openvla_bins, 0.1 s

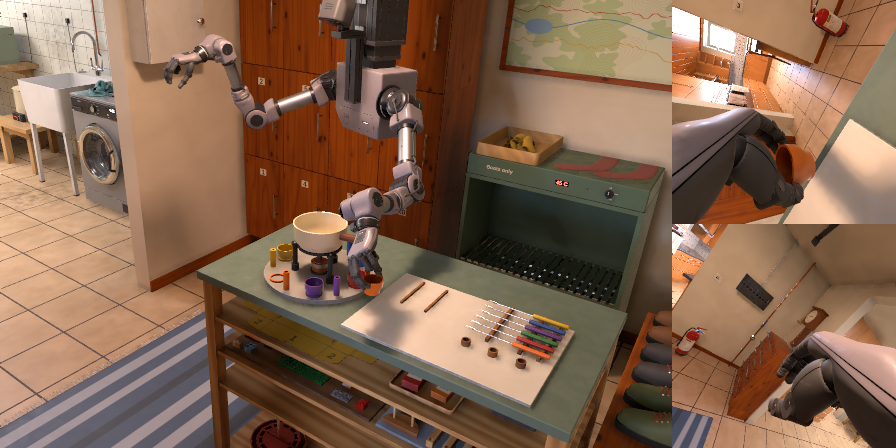R -609 -535 2206, -41 90 13, -66 -20 -72, 30, tips 15 25 125, 22 69 125, 5 70 125, -11 40 66, -27 38 59. L 96 153 1577, 42 91 1, 64 -30 71, 50, tips 15 -13 125, 23 -78 125, 5 -78 125, -12 -43 55, -28 -40 51. Base. Camera 931, 3 -91 -41

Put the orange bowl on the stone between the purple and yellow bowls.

128 128 128 128 128 128 79 128 128 128 128 128 128 128 128 128 128 128 128 128 128 128 124 126 127 128 128 128 94 128 128 128 128 128 128 128 128 128 128 128 128 128 128 128 128 128 128
